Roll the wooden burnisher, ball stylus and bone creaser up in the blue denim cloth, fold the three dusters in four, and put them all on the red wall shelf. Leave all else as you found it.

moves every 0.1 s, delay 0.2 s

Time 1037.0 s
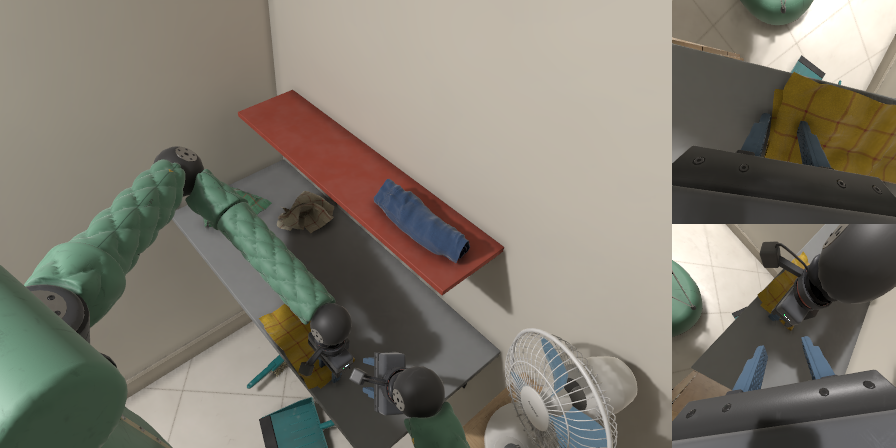C546 R513754384465576554501442582049e568740237 L492790406498600503437497578039e402696480

hold
L500499499
L501500500
L502500501
L502500501
L502501501
L502501501
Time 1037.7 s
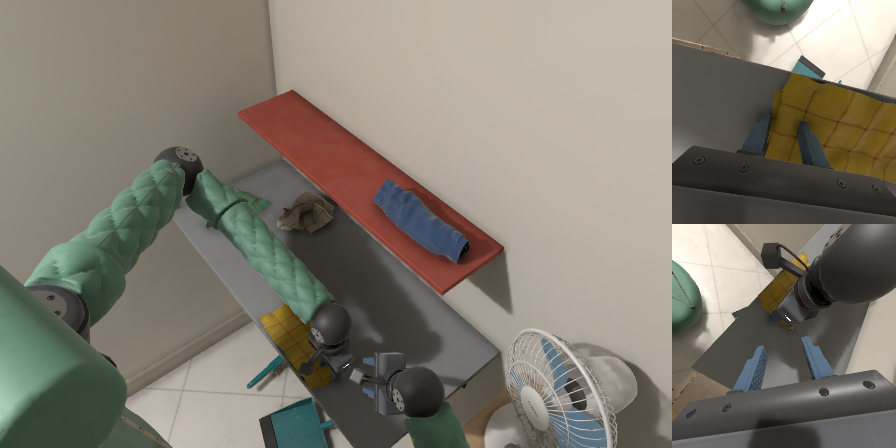C546 R513754384465576554501442582049e568740237 L493790406498600503437497578039e402696480

L502500501
L502500502
L503501502
hold
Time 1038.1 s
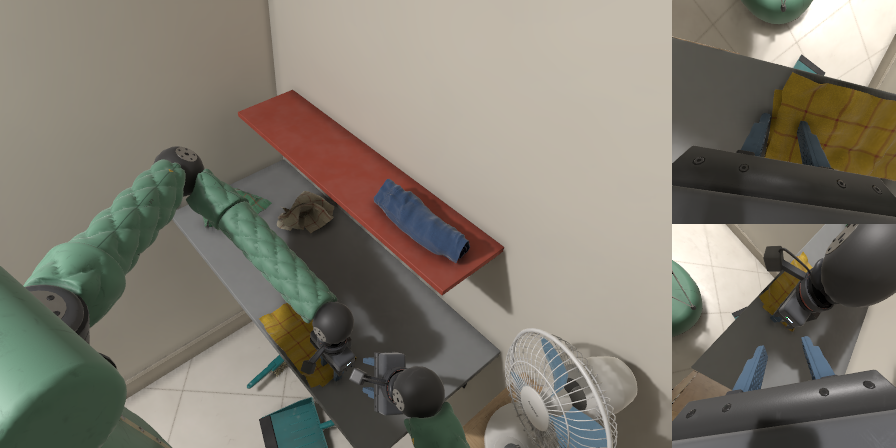C546 R513754384465576554501442582049e568740237 L494791407497600503437496578040e402696480

L501501500
L501500500
hold
hold
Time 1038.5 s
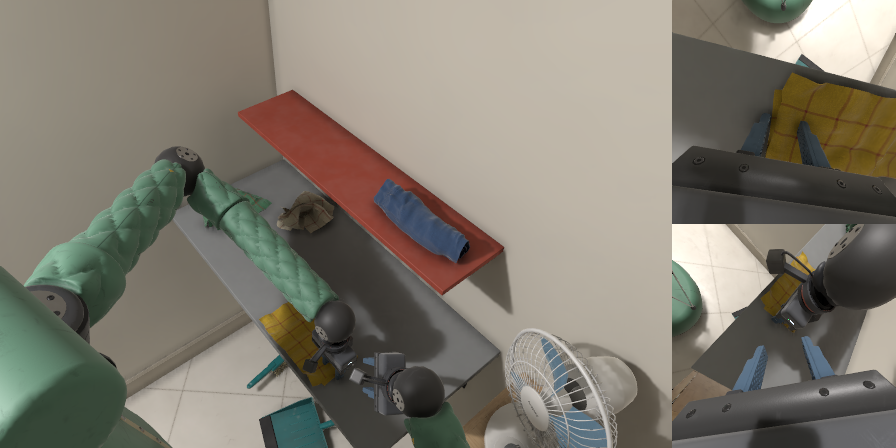C546 R513754384465576554501442582049e568740237 L494791407497600503437496578040e403696480

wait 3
L499501500
L499502500500500500495
hold
L498501501501500500490
hold
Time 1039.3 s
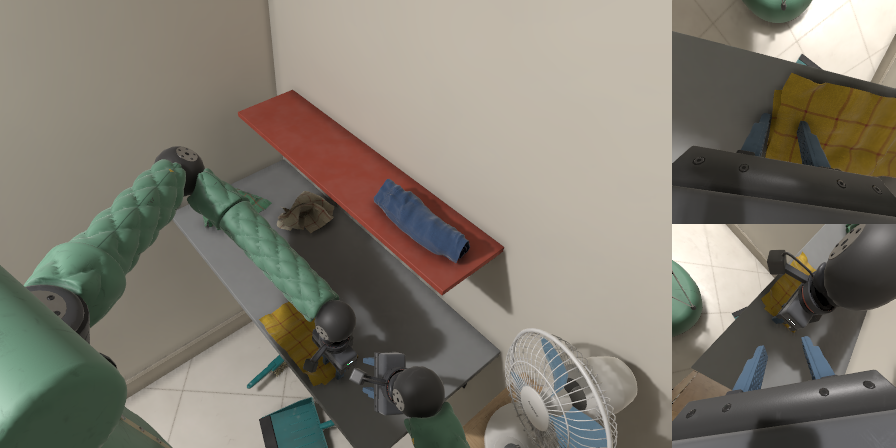C546 R513753384465576554501442582049e568740237 L495791408497600503437496578039e403696480

L498502501500500500497
hold
L498502501500499500497
L497501501
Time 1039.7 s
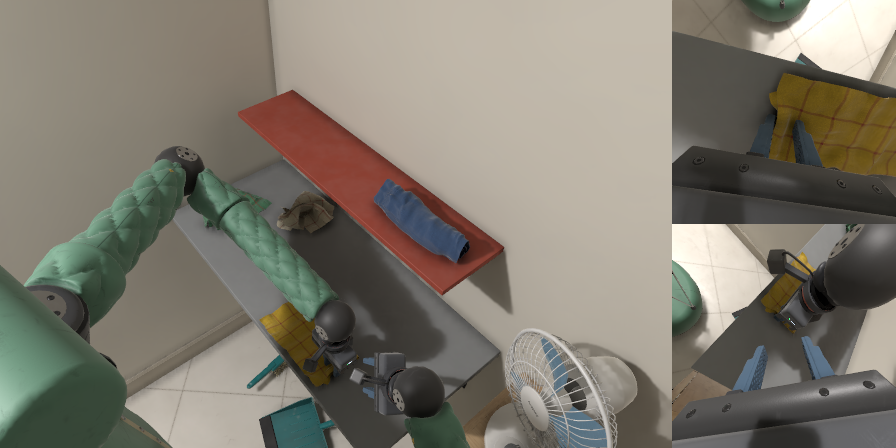C546 R513754384465576554501442582049e568740237 L494791408497600503437496578026e403696480

L497501501501500500496
L498502501
L498502501501500501496
hold
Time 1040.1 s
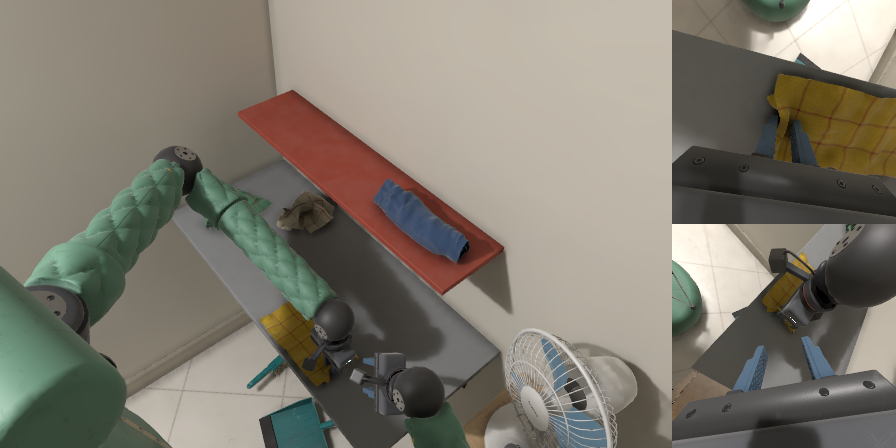C546 R513754384465576554501442582049e568740237 L494790409497600504437495577019e402695481

L498501501500500500497
L497501502500500500500
L497502501501500501496
L498502501
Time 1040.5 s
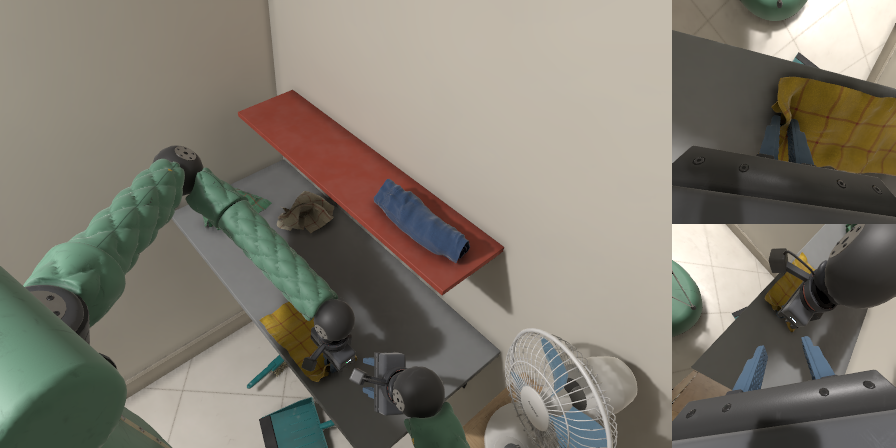C546 R513754384465576554501442582049e568740237 L493790409497600504437494578012e402695481

L498502501501500500496
L497501502
L497501501500500501495
L497502501
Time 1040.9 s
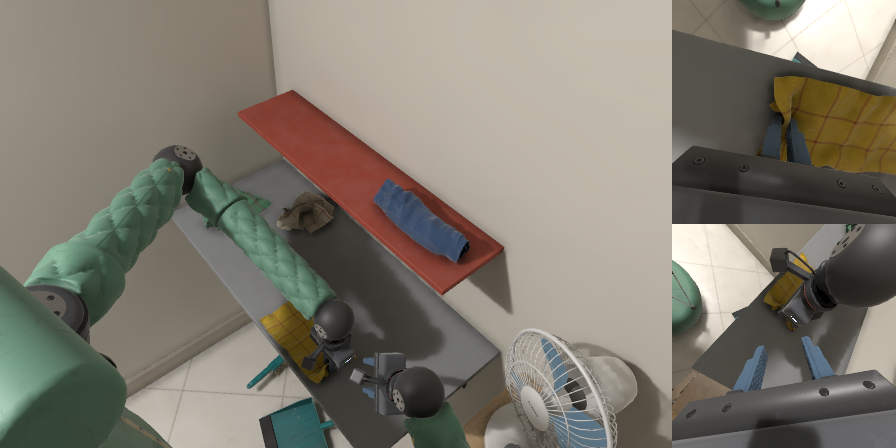C546 R513754384465576554501442582049e568740237 L493790410496600505437493578009e401695481

L498502501
L498501501501500500500
hold
hold
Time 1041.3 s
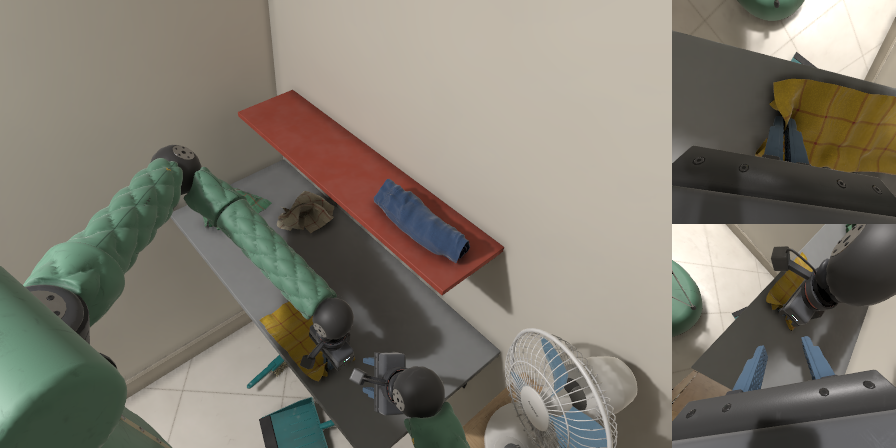C546 R513754384465576554501442582049e568740237 L492790411496600505437493578005e401695481

L499500500
L498498500
L497493501
L497487501499499500490
L496482503
